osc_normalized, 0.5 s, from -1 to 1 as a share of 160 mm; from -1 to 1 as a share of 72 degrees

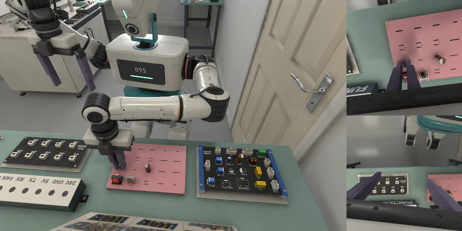R 334 -165 241, 0 0 -100, 0 100 0, 128. L 478 35 37, 0 0 -100, -17 98 0, 11. Base. Camera 753 302 583, -70 -19 -69, -25 97 -1

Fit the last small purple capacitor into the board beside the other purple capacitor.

[0.000, 0.000, 0.000, 0.000, 0.000, 0.000, -1.00, -0.105, 0.501, 0.285, -0.001, -0.001, 0.220, 0.89, 0.000, 0.000, 0.000]
